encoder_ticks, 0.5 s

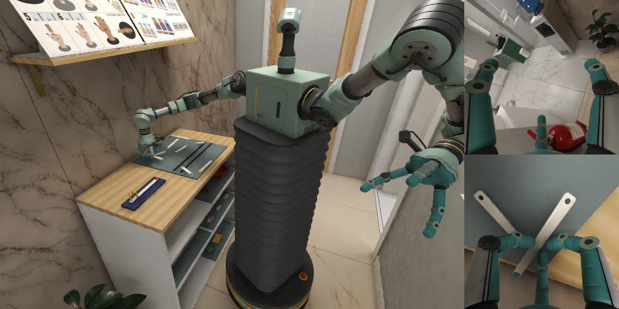R joints 24 64 -25 70 -143 99 113, 405 -609 35, 1 0 -100, 88 47 1, 16, tips 0 -20 133, 12 8 131, -10 8 132. L joints 147 36 85 130 34 131 33, 249 523 392, 90 -12 -41, -26 -92 -30, 142, tips 0 82 147, 71 -41 147, -71 -41 147. Torso joints 497. Base. Camera 761 601 732, -53 -68 -51, -78 63 -1
2316,2780,1768,2839,421,3175,3334,16,0,-20,133,12,8,131,-10,8,132,3715,2452,3020,3524,2440,3540,2426,142,0,82,147,71,-41,147,-71,-41,147,497,0,0,2048

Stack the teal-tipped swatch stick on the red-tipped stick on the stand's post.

2312,2791,1765,2867,422,3174,3324,1,0,-16,130,12,7,131,-10,4,131,3715,2453,3020,3523,2440,3540,2426,142,0,82,147,71,-41,147,-71,-41,147,497,0,0,2048
